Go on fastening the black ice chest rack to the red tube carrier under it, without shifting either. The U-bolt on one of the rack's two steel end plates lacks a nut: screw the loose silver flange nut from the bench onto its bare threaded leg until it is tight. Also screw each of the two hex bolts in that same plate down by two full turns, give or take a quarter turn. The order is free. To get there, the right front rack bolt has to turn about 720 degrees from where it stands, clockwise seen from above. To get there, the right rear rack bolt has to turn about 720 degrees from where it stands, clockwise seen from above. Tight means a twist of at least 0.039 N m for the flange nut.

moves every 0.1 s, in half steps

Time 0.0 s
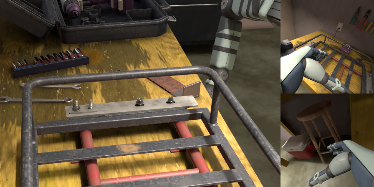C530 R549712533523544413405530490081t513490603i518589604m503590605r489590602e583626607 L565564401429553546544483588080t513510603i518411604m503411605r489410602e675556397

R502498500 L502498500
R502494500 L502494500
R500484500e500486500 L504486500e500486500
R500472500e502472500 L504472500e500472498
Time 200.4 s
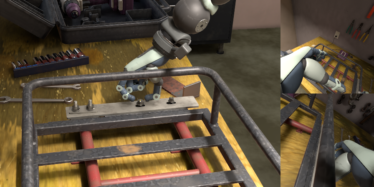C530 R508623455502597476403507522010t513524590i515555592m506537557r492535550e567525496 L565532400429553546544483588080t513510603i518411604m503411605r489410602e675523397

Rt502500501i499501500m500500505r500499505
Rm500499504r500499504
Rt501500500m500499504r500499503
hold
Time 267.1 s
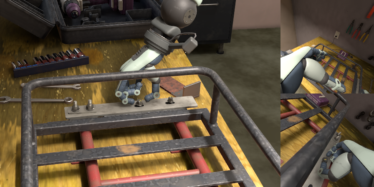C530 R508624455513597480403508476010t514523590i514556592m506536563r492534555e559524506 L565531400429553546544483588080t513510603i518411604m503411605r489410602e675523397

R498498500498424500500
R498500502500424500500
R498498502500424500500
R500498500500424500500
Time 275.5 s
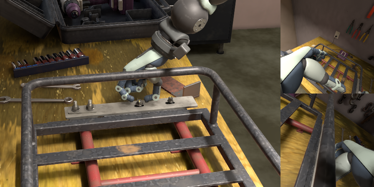C530 R507624455503597476403508521011t513523590i515556592m506538558r492534553e564525498 L565532400429553546544483588080t513510603i518411604m503411605r489410602e675523397

Rm500499504
Rm500500502
R500500502500492500500m500500501
R502502502500480500500
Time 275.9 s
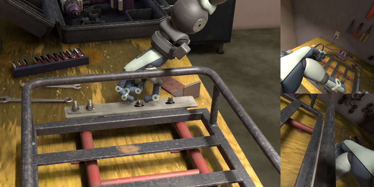C530 R507624455504597476402508519010t514524590i514556592m505537562r492534555e564525498 L565532400429553546544483588080t513510603i518411604m503411605r489410602e675523397

R502502502500462500500
R500500502498446500500
R498498502498434500500
R498498504500428500500
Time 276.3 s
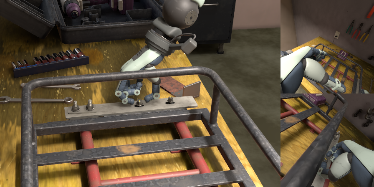C530 R508624455511597479401509488010t514524590i514556592m505537562r492534555e559524506 L565532400429553546544483588080t513510603i518411604m503411605r489410602e675523397

R498498502500424500500
R500498500500424500500
R500498500498424500500
R500498500498424500500
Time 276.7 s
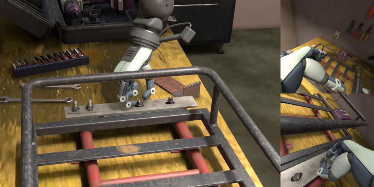C530 R507624455522597490428509431010t514524590i514556592m505537562r492534555e551527514 L565531400429553546544483588080t513510603i518411604m503411605r489410602e675523397

R500500502500428500500
R500500500500436500500
R500500500500448500500
R502498500498464500500
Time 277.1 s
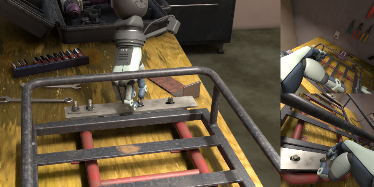C530 R507624455524597501469509405010t514524590i514556592m505537562r492534555e545535516 L565532400429553546544483588080t513510603i518411604m503411605r489410602e675523397

R504498502498480500500
R502498502500492500500
hold
hold
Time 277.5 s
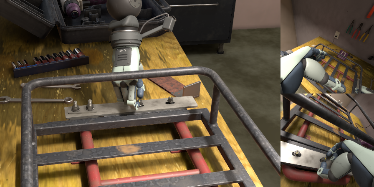C530 R507624455524597503478509403010t514524590i514556592m505537562r492534555e544537516 L565531400429553546544483588080t513510603i518411604m503411605r489410602e675523397

hold
Rt500503501i500496500
Rt500505501i500495500
Rt500504500i501495500
Ri501494500
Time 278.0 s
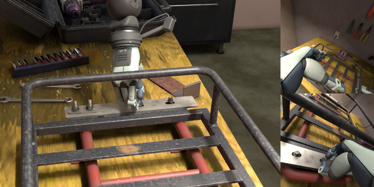C530 R507624455524597503478509403004t514527591i515551592m505536562r492534555e544537516 L565531400429553546544483588080t513510603i518411604m503411605r489410602e675523397

Ri501494500
Rt500501500i500494500
Rt500502500i500499499
Rt501503498i501495497m500500499
Rr500500499
Rt500504498i501494497m500500498
Rt500504498r500501498
Rt500505498i501493497
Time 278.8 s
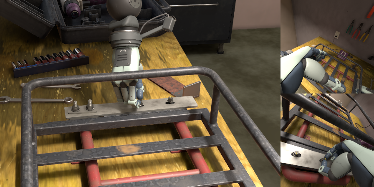C530 R507624455524597503478509403001t515528590i515547592m505537561r492534554e544537516 L565532400429553546544483588080t513510603i518411604m503411605r489410602e675523397

Rt500506497m500500499
hold
Rt501507497i502492496m500500499r500500499
Rt501508496i502491495m500500499
hold
Rt501509496i501490494m500500499
Rt500510495i501489493r500500499
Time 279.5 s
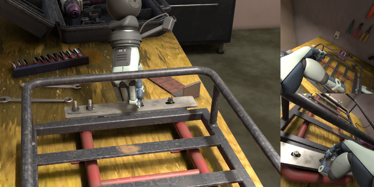C530 R507624455524597503478509403001t515528590i517547593m505537558r492534552e544537516 L565532400429553546544483588080t513510603i518411604m503411605r489410602e675523397

hold
Rt501511494i502488492m500500499
hold
Rt502512494i503487492
Rt502513493i503486491m500500499r500500499
hold
R502500504500508500500t502514492i503485490
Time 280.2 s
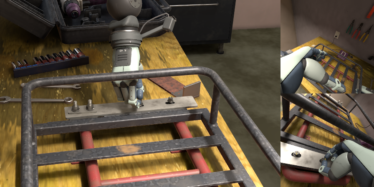C530 R507624455524597503478509403001t514528590i515547592m505537557r492534550e544537516 L565531400429553546544483588080t513510603i518411604m503411605r489410602e675523397

R502500504500524500500
R504500504500534502500t502515491i503484489
R504500504500538502500
R504500504500538500500t503516491i503483488m500500499r500501499
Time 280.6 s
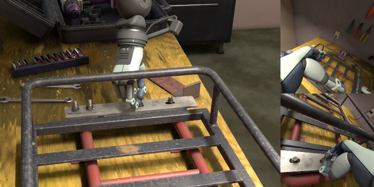C530 R507624455524597498457509410001t513529590i516547593m505537557r492534550e547532516 L565532400429553546544483588080t513510603i518411604m503411605r489410602e675523397

R504500504500538500500
R504500504500538500500t505517490i504482487
R504500504500538500500
R504500504500538500500t506518490i504481486m500501499
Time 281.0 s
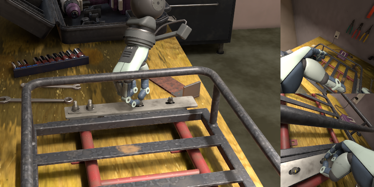C530 R507624455522597491433508426000t511529590i516547593m505537556r492535549e550528515 L565532400429553546544483588080t513510603i518411604m503411605r489410602e675523397

R504500504500538500500
R504500504500540500500t508519488i505480484r500500499
R504500504500540500500
R504500504500540498500
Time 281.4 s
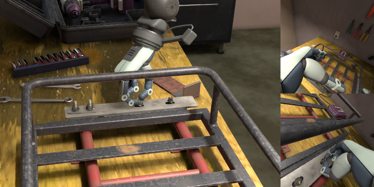C530 R507624455518597485415508448000t510529590i516547593m505538555r492535549e554525512 L565532400429553546544483588080t513510603i518411604m503411605r489410602e675523397

R504500504500540498500t508520487i505479482m500500499
R504500504500538500500t508521486
R506500504500540500500
R506500504500540500500t509522485i506478480r499500499
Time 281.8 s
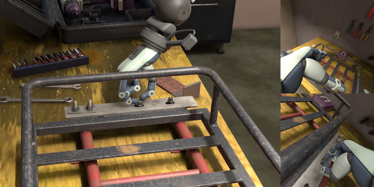C530 R507624455514597480403508475000t510529590i516547593m505538554r492535548e558524507 L565532400429553546544483588080t513510603i518411604m503411605r489410602e675523397

R506500504500540500500
R506502502500540500500t509523484i506477479m500500499r500501499
R506502502500540498500
R506500502500536498500t509524483i506477478
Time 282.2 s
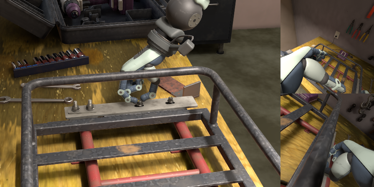C530 R507624455507597477400508504000t511529590i516547593m505538553r492536547e562524502 L565531400429553546544483588080t513510603i518411604m503411605r489410602e675523397

R506502502500534498500
R506502502500524500500
R506500500500512500500
hold
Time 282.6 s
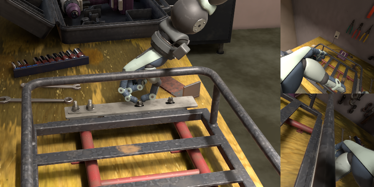C530 R507624455503597476403508521000t511530590i516547593m505538553r492536547e564526498 L565532400429553546544483588080t513510603i518411604m503411605r489410602e675523397

hold
hold
R502498502500500500500
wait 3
Rt510524482
hold
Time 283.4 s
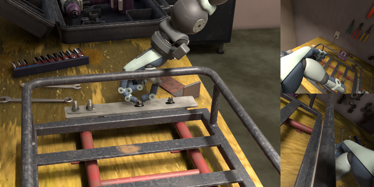C530 R507624455503597476403508521000t511529590i516547593m505538553r492536547e564526498 L565532400429553546544483588080t513510603i518411604m503411605r489410602e675523397

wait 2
Rt508518489i504481486
Rt503506498i501494497
Rt500499500i500501500
hold
Rt500498500i500501500
R500500504t500498500i500501500
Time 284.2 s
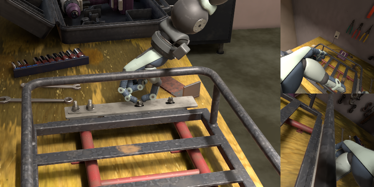C530 R507624455503597476403508522002t512528590i516548593m505538553r492536547e564526498 L565532400429553546544483588080t513510603i518411604m503411605r489410602e675523397

Rt500496500i500504500
Rt501493500i499509499m500499503r500499503
Rt502495500i499507498m500499506r500498505
Rt502498500m500499506r500498506
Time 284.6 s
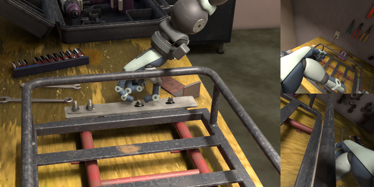C530 R507624455503597476403508522011t513523590i515556592m505536557r492535551e564526498 L565532400429553546544483588080t513510603i518411604m503411605r489410602e675523397

Ri499500499m500500505
Rt501501500m500500504r500499503
Rr500500502
hold
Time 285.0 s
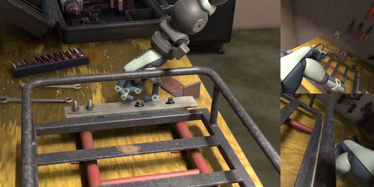C530 R507624455503597476403508522010t514523590i514556591m505536562r492534555e564526498 L565532400429553546544483588080t513510603i518411604m503411605r489410602e675523397

R502498502500496500500
R502500502500484500500
R502500502500468500500
R502500502500450500500
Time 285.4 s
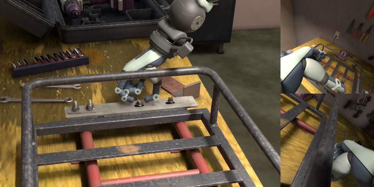C530 R507624455507597478400508504010t514523590i514556591m505536562r492534555e563525500 L565532400429553546544483588080t513510603i518411604m503411605r489410602e675523397

R500500502498438500500
R498500502498430500500
R498498502500426500500
R498498502500424500500
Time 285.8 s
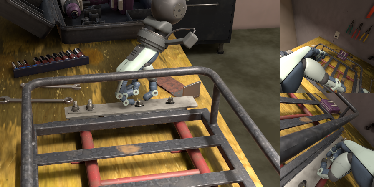C530 R507624455518597484412509453010t514523590i514555591m505536562r492534555e556525510 L565531400429553546544483588080t513510603i518411604m503411605r489410602e675523397

R498498500500424500500
R500498500500424500500
R500500500500426500500
R500500500498434500500
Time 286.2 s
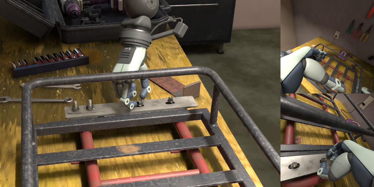C530 R507624455524597497451509413010t514523590i514555591m505536562r492534555e548530515 L565531400429553546544483588080t513510603i518411604m503411605r489410602e675523397

R502498500498444500500
R502498502500458500500
R502498502500472500500
R502498502500486500500
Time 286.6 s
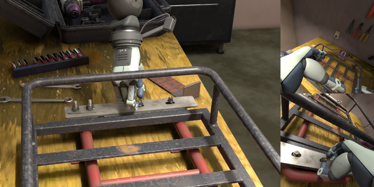C530 R507624455524597503478509403010t514523590i514555591m505536562r492534555e544537516 L565532400429553546544483588080t513510603i518411604m503411605r489410602e675523397

R502498500
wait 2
R502500502t500501500i500498500
Rt500504500i500495500
hold
